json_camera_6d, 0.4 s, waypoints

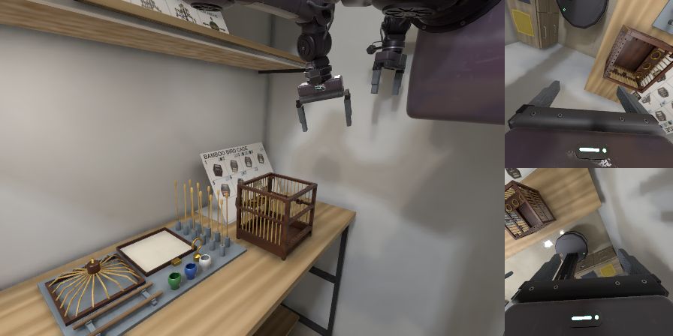R 463 -269 868, -4 96 27, 86 -10 50, 110. L 207 -124 703, 26 88 40, -89 6 46, 110. Base. Camera 487, 4 -96 -27
{"right": {"position": [0.463, -0.269, 0.868], "rotation": [-0.505, -0.249, 0.826, 0.862, -0.104, 0.496], "gripper": 0.110}, "left": {"position": [0.207, -0.124, 0.703], "rotation": [-0.380, 0.472, -0.796, -0.888, 0.056, 0.457], "gripper": 0.110}, "base": [0.000, 0.000, 0.000]}

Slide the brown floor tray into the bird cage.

{"right": {"position": [0.463, -0.269, 0.868], "rotation": [-0.505, -0.250, 0.826, 0.862, -0.105, 0.495], "gripper": 0.110}, "left": {"position": [0.187, -0.103, 0.711], "rotation": [0.277, 0.364, -0.889, -0.920, 0.369, -0.135], "gripper": 0.110}, "base": [0.000, 0.000, 0.000]}
